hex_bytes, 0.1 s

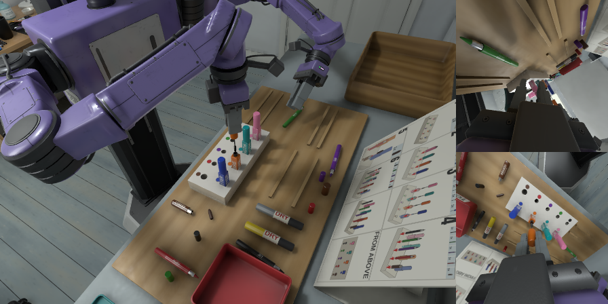R -19 414 452, 0 100 0, -24 0 97, 17. L 154 516 633, -50 60 -62, 26 -58 -77, 24. Base. Camera 610, -6 74 67, 100 7 0

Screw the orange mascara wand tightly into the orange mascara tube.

800800800800800800FFF8697AA7C684187F61FBE0800800800
